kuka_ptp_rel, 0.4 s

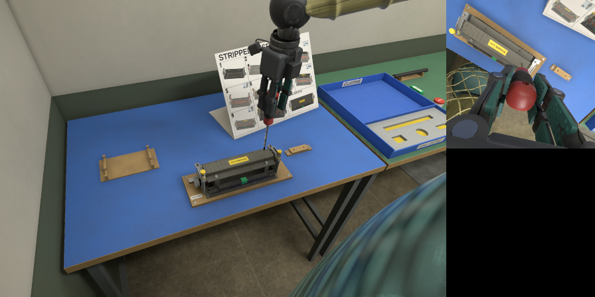R joints 151 67 25 128 -77 -73 -132, 551 -381 266, 1 0 -100, -3 -100 0, 31. Torso joints 703. Base. Camera 174 101 671, 55 -47 -69, -63 -78 3

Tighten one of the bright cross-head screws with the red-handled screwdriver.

PTP_REL {A1 2.22, A2 2.86, A3 -1.57, A4 2.31, A5 -1.51, A6 -1.33, A7 -0.82}
GRIP(21.7)
